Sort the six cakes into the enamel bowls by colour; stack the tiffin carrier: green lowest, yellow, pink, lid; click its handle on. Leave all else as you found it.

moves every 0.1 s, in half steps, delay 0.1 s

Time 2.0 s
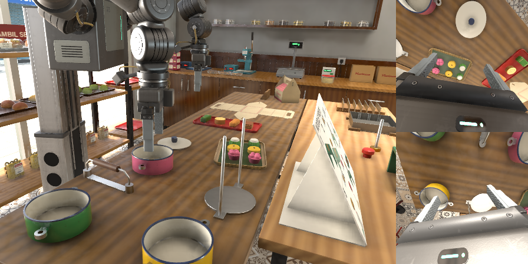C518 R476558410500600500505500600110e430453390 L501546528500600500504500600110e486438577

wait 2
R499498499
R496498496
R494496492500498500500
R493496490
R492494488499496499500e484496496
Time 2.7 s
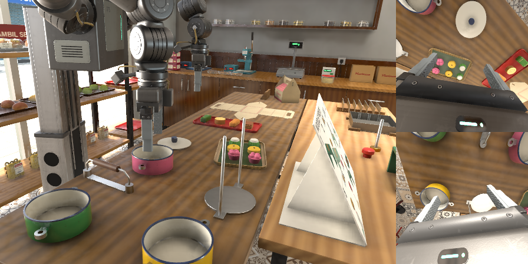C518 R476558409500600500504500600110e429453389 L501546528500600500504500600110e486438577

R488492486499496499500e477492495
R485492484500494497500e473496494
R481492482501494499500e467500491
R480494481501494499500e467502491
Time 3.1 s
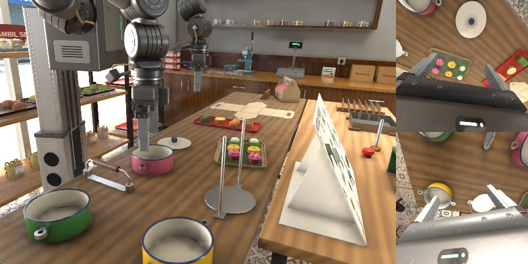C518 R474556406501600500501500600110e425453388 L501546528500600500504500600110e486438577

R480494481500494500500e467504491
R478494482501492499500e464506491
R477496484501490499500e460506490
R474498487503488497500
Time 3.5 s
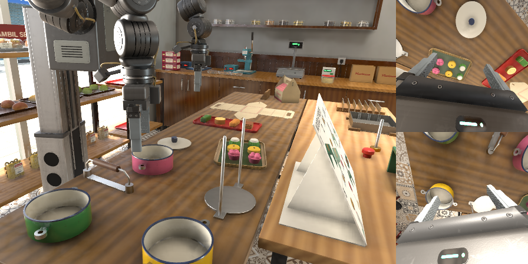C518 R470555402502600501497499600110e418454386 L501546527500600500504500600110e486438577

R473502488503486497500
R474504492504486498500
R476508497507484498500e463522490
R477510501507482498500e461530489
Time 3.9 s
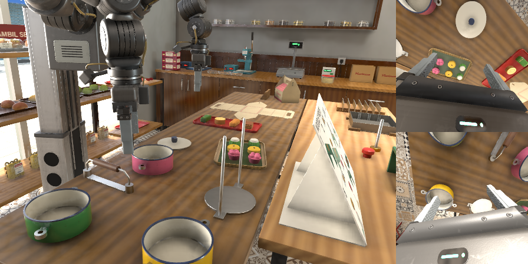C518 R465556400504600503488497599110e410456385 L501546528500600500504500600110e486438577

R479512508508480497500e461536489
R481514512507478496500e467536491
R484516518510476495500e470538491
R489518523510474495500e478544491
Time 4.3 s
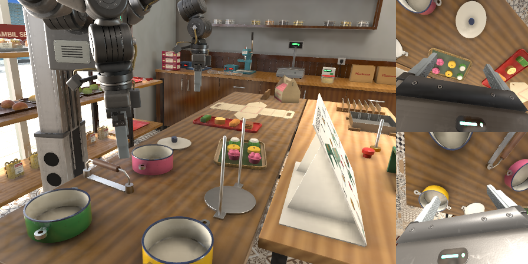C518 R461558401505599510474492596110e403462383 L501546527500600500504500600110e486438577

R494520527511470494500e483546492
R498520534511468494500e488548492
R503520538510466493500e497544494
R507518542510464493500e507546496
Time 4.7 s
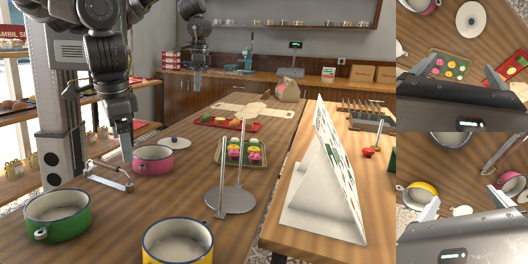C518 R459562406507598518456487589110e399471381 L501546528500600500504500600110e486438576

R509516544510460493500e508546494
R514510546510460490500e514542497
R514510546508458491500e521536498
R520506546507456490500e528532502
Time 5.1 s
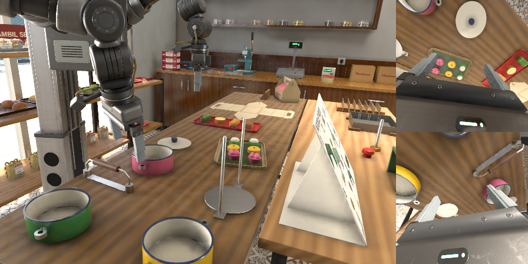C518 R460565413506597525436485575110e401480380 L501546528500600500504500600110e486438577

R521504545505454488500
R523500543504454487500
R523496540502452489500e538516503 Le500500500
R523492537500452489500e544510503
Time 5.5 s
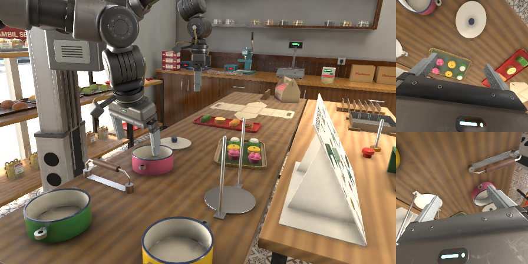C518 R465566423505595531413488549110e406486380 L501546528500600500504500600110e486438577

R525486535498448487500e548502504
R528484534497444486500e554494507 Le500500500
R526482525495450487500e547490505
R523480516494454489500e543484507 Le499500501
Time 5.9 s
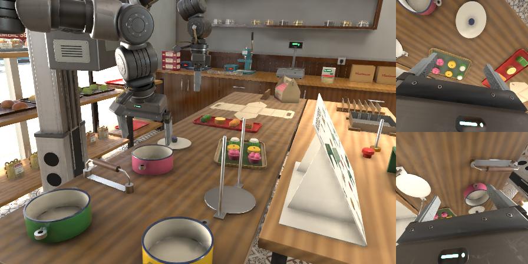C518 R469564429502595532403495523110e415487381 L501546527500600500504500600110e486438576

R517478511493456490500e537480507
R517476505490458490500e537474507
R516474501488460492500e534470507
R515474498488462492500e531468510
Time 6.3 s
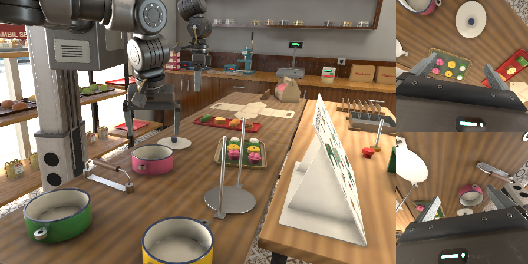C518 R473560432499596527401503488110e422483382 L501546528500600500504500600110e486437576

R514474494490464493500e526466510
R512472490488466495500e523464508
R512472487488470495500e519466506
R511472485487472493500e516460509
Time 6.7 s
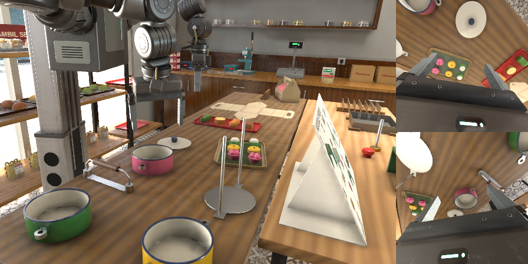C518 R476555431498598520407506464110e428477384 L501546528500600500504500600110e486438577

R507474484487474496500e512460508
R505472483487476496500e509464508
R505472483489480498500e507470507
R504476481489482498500e503468506
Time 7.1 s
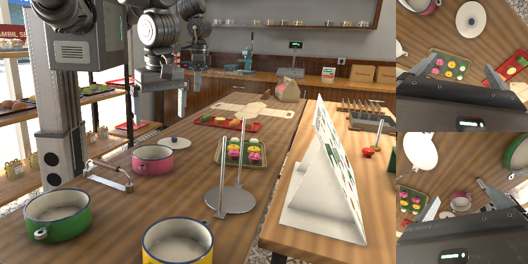C518 R478549427499599511416505447110e430469386 L501546528500600500504500600110e486438577

R502478483490484499500e503472506
R501480484491486497500e500476506
R501482487493488499500e499478504
R501484487493490499500e499478504
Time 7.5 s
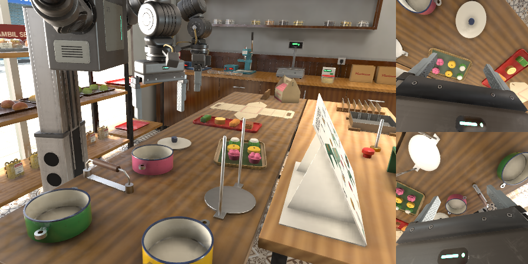C518 R478545424500600504422502437110e431464387 L501546528500600500504500600110e486438576

R501486490494492500500
R501490493
R500496497497498500500
hold
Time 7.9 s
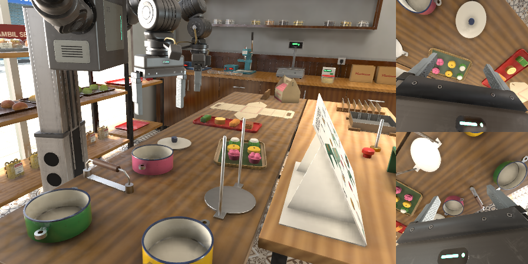C518 R479542422500600501426500433110e431461387 L501546528500600500504500600110e486438576

R500498500
hold
hold
hold
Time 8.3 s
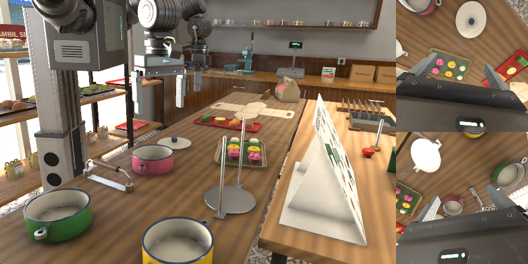C518 R479542422500600500426500433110e431461388 L501546528500600500504500600110e486438576

R500500500500500500460 L498486531500496500500
R500500500500500500460 L497474565500494500500
R499500501500500500460 L496462592500492500500
R499498504500500500460 L495460602500490500500
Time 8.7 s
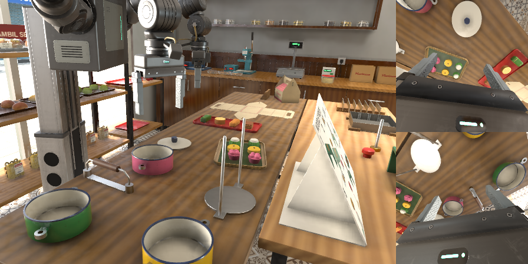C518 R479542421500600500426500433099e431461388 L501543535500600500502500600110e486435582

R499498504500500500471 L495456608500488500500
L494458606500488500500
L495458605500490500500
L495458602501490501500
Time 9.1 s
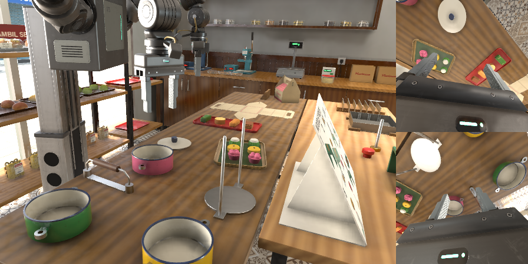C518 R479542422500600500426500433063e431461388 L500535556500600500494500600110e484427601

L495458602501490501500e472480606
L495458605501490501500e470488611
L495458605500488500500e469502619
L496458603500488500500e463502610
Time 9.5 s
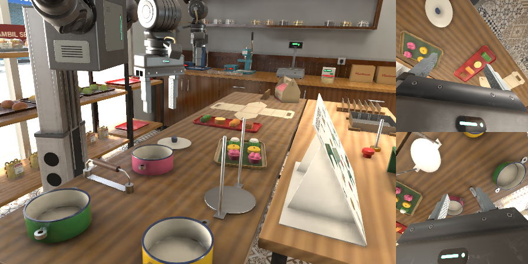C518 R479542422500600500426500433063e431461388 L499527576500600500487500599110e478423623

L496460598501490501500e463510605
L495464591501492501500e459510591
L496470578503492500500e461506571
L498474561
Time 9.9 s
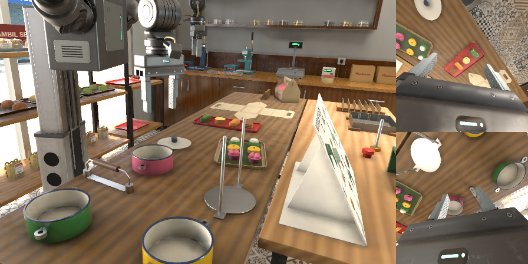C518 R479542422500600500426500433063e431461388 L498519595500600499481501598110e471424644

L500484535500496500500
L499494513
hold
hold
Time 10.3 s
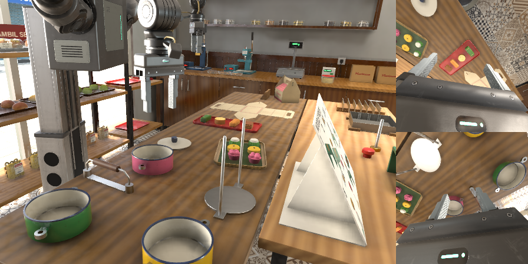C518 R478542422500600500426500433063e431461388 L497516601500600499478501598110e466424651

hold
hold
R526502527501508501500
R554508553503518503500
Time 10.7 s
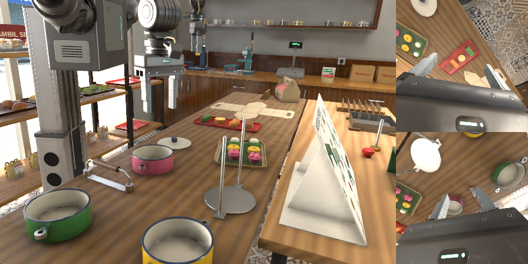C518 R479542422500600500426500433063e431461388 L498516601500600500478500598110e466424651

R580510575504524504500
R591512585507526504500e603474563
R592512589507528504500e603480569
R591512587507530504500e597490572
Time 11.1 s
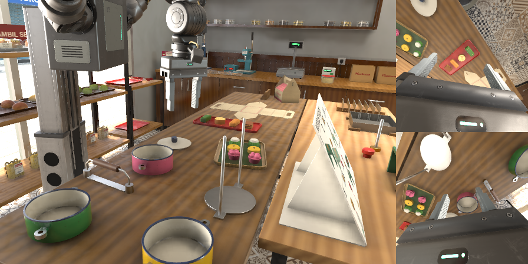C518 R494544436497600504416500446063e447456397 L498517601500600500478500598110e466424651

R589510586509530503500e589502569
R589510586507528501500e583508572
R591510587507528501500e578510575
R592510589507528501500
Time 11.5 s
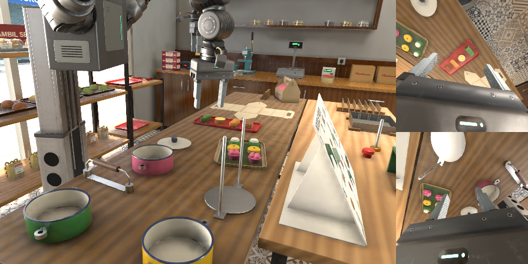C518 R511546453496600509407500463063e466455411 L497516601500600500478500598110e466424651

R591508587509530503500
R592504586508528500500
R591502585508528500500
R591502585507528498500
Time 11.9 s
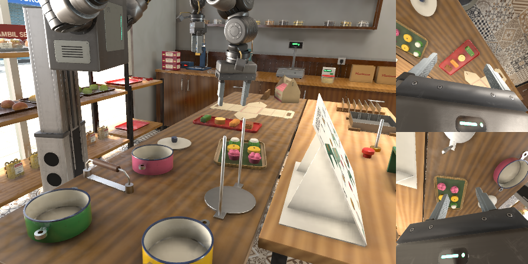C518 R530548471497599515402500482063e480459427 L498516601500600500478500598110e466424651

R591510585508530500500
R589524583508530500500
R577552572507528498500
R561580557507528498500
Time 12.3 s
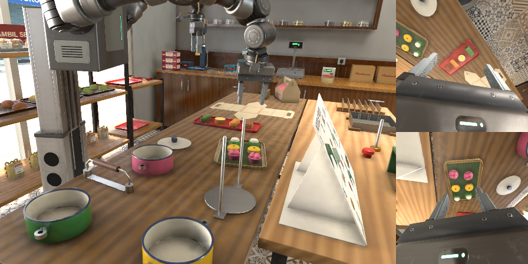C518 R547551487500598521400499501063e490465446 L498516601500600500478500598110e466424651

R541606535507528498500
R523616516508530497500e509586511
R512620505507528496500e504584496
R506612500507526496500
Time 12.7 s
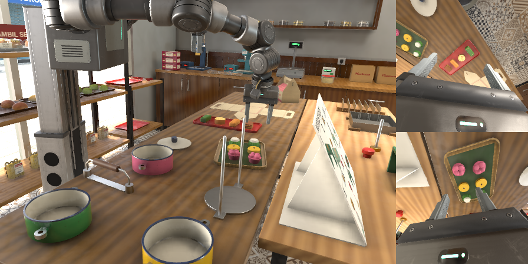C518 R554571494504597525402499521063e495481457 L498516601500600500478500598110e466424651

R501600499506522497500
R503574497504518498500
R500544497501512499500
R499518499
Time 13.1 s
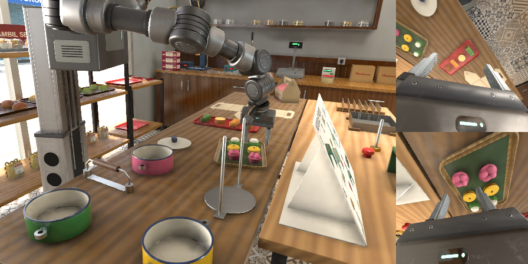C518 R555589494509596527406499534063e494495456 L498516601500600500478500598110e466424651

hold
hold
hold
R501524499
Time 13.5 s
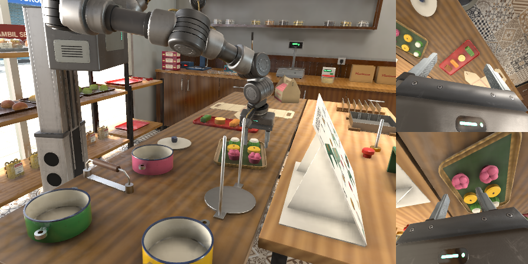C518 R555590494510596527406500535063e494497456 L498516601500600500478500598110e466424651

R501548499501498499500
R499560499
R499550499
R499536499
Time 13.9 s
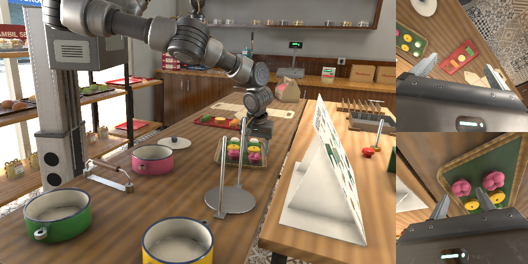C518 R555598494510596528406500534063e494502458 L498516601500600500478500598110e466424651

R500524500
R500512503
hold
hold
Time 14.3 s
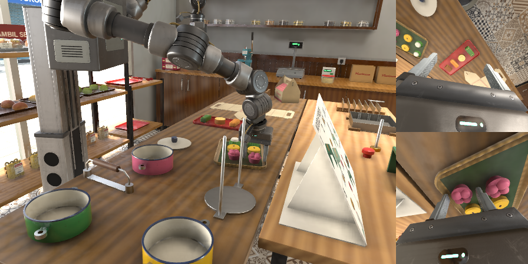C518 R555603494510596528406500535063e493506461 L498516601500600500478500598110e466424651

R500500497500500500476
hold
hold
hold
R500500500500500500497
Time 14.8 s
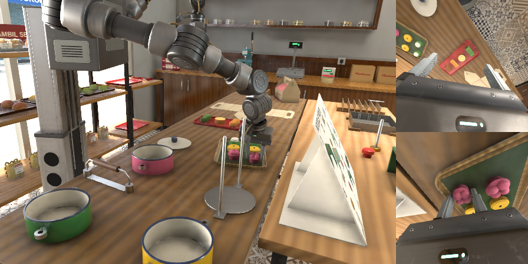C518 R555603494510595528406500535039e493506461 L498516601500600500478500598110e466424651

hold
hold
hold
R496462502
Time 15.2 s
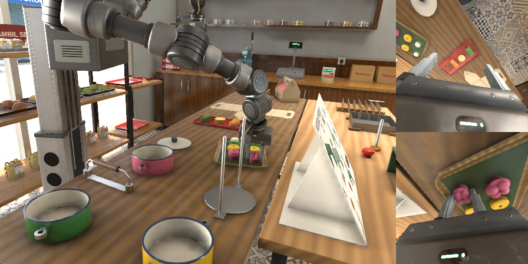C518 R555603494510595528406500534037e493507461 L498516601500600500478500598110e466424651

R486426503
R458408507500494500500e500422421
R423426513500486500500
R394446516500478500500
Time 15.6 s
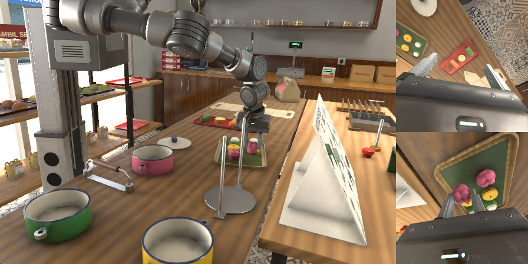C518 R550590495510596528405500532037e493498453 L498517601500600499478500598110e466424651

R380468520501476501500
R376484521500476503500
R373494521500476503500e477492448
R375496523500476500500e483492462
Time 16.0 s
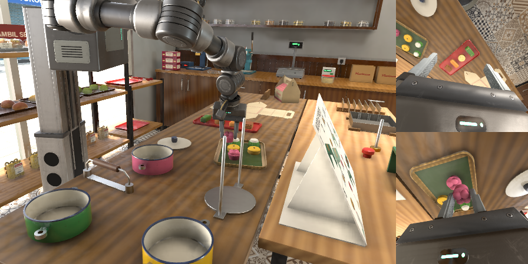C518 R527584499506596529402500518037e489491437 L498516601500600499478500598110e466424651

R373498521501476501500e486494471
R373498521501476501500
R375500520500476503500
R373500519499476501500
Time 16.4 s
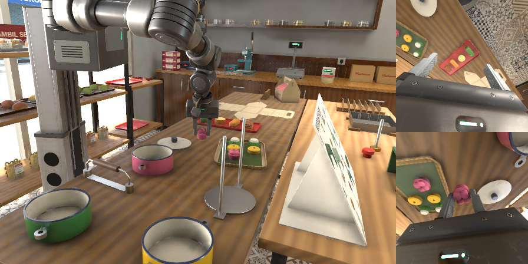C518 R506584502502596529400501504037e485490430 L498516601500600499478500598110e466424651

R377500511499478501500
R382500483501478501500e482508475
R392500451501478501500
R406498428501478501500
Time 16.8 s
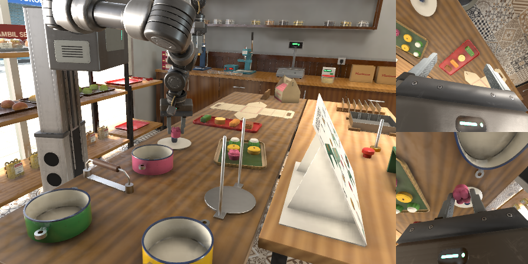C518 R480584502497596529401500487037e484492427 L498516601500600499478501598110e466424651

R418500421500478500500
R437500427500480500500
R451500441499486501500
R472500466499492501500
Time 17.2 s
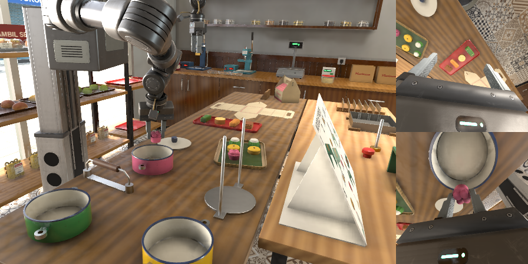C518 R464584488493596529404501473037e473493413 L497516601500600500478500598110e466424651

hold
hold
hold
hold
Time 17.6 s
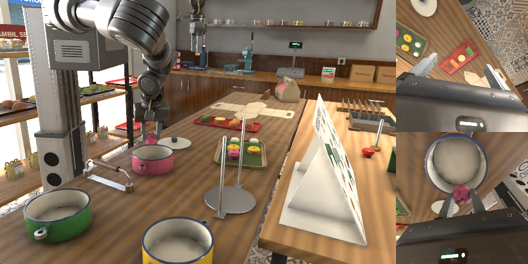C518 R462584485492596528404500471037e470493409 L498516601500600499478501598110e466424651

R500534500
R501566501e499546507
R500582500
R503570500
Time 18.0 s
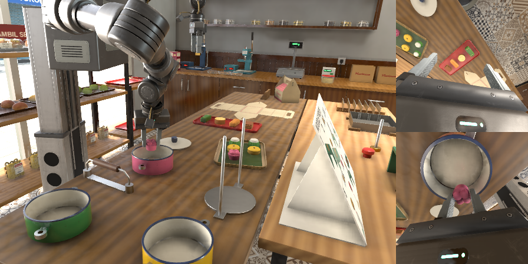C518 R462592485491596528404500471037e469497410 L497516601500600500478500598110e466424651

R500552500
R500534500500500500516
R500518500
hold
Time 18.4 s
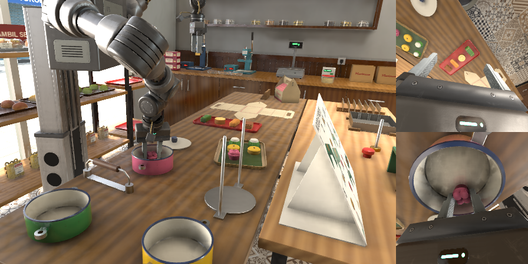C518 R462601485491596528404500471038e468505411 L498516601500600500478500598110e466424651

hold
hold
hold
hold
